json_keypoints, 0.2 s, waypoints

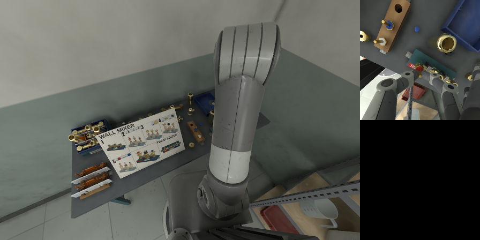R 473 -176 125, 4 -4 -100, 73 -68 6, 4, tips 0 -15 175, 30 122 159, 0 12 178, -30 122 159. Camera 13 147 819, 59 -8 -80, -13 -99 0
{"arm": {"points": [467.5, -171.5, 245.2, 464.1, -168.5, 124.7, 481.3, -184.5, 126.1], "thumb": [0.0, -14.5, 175.4], "index": [30.3, 121.5, 159.3], "middle": [0.0, 12.3, 177.5], "ring": [-30.3, 121.5, 159.3]}}

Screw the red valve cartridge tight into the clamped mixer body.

{"arm": {"points": [467.3, -171.0, 245.6, 465.3, -169.1, 125.3, 479.5, -183.1, 126.5], "thumb": [0.0, 2.6, 167.2], "index": [30.3, 113.6, 165.2], "middle": [0.0, -14.1, 163.6], "ring": [-30.3, 113.6, 165.2]}}
